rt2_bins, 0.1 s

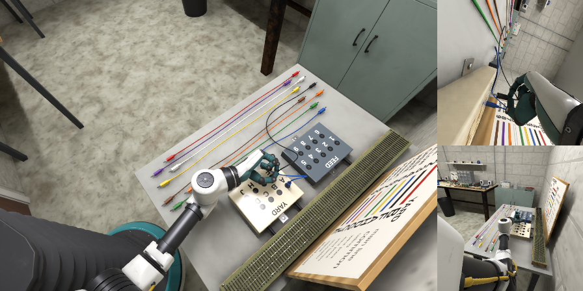R 568 -496 86, 20 -94 -28, 97 17 15, 0, tips 16 40 107, 20 53 108, 7 45 63, -10 43 56, -22 42 51. Base. Camera 292 -471 694, 40 25 -88, 45 -89 -5

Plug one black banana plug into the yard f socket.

0 128 128 128 128 128 128 255 128 125 130 127 131 131 128 128 128 128 128 128 128 128 128 128 128 128
